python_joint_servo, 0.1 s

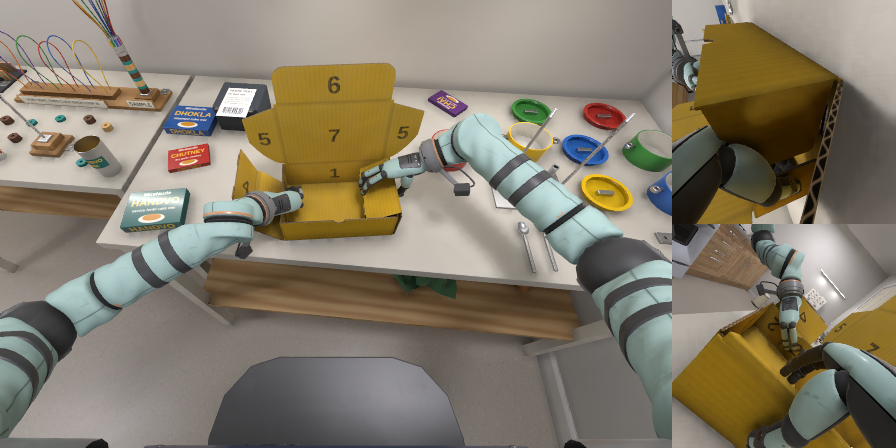R joints 48 38 -37 77 125 -78 -46, 511 -97 51, 0 31 -95, -1 95 31, 63, tips 13 3 105, 18 78 105, 4 78 105. L joints 31 40 -46 110 25 -51 -12, 519 110 31, 76 19 -62, -23 97 1, 0, tips 10 -32 104, 19 -40 105, 3 -42 105. Torso joints 259. Base. Head 0 52. Camera 120 -1 551, 53 0 -85, 0 -100 0
right.servo_j([0.831, 0.655, -0.643, 1.338, 2.178, -1.368, -0.801])
right.gripper.move(0.063)
right.move_thumb(0.013, 0.003, 0.105)
right.move_index(0.018, 0.078, 0.105)
right.move_middle(0.004, 0.078, 0.105)
left.servo_j([0.546, 0.702, -0.798, 1.925, 0.430, -0.885, -0.201])
left.gripper.move(0.000)
left.move_thumb(0.010, -0.032, 0.104)
left.move_index(0.019, -0.040, 0.105)
left.move_middle(0.003, -0.042, 0.105)
torso.move(0.259)
base.move(0.000, 0.000, 0.000)
head.move(0.001, 0.906)

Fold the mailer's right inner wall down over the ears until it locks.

right.servo_j([0.863, 0.661, -0.683, 1.339, 2.126, -1.373, -0.751])
right.gripper.move(0.060)
right.move_thumb(0.013, 0.005, 0.105)
right.move_index(0.018, 0.077, 0.105)
right.move_middle(0.003, 0.078, 0.105)
left.servo_j([0.536, 0.697, -0.796, 1.932, 0.407, -0.883, -0.201])
left.move_thumb(0.017, -0.064, 0.086)
left.move_index(0.015, -0.021, 0.093)
left.move_middle(0.004, -0.033, 0.099)
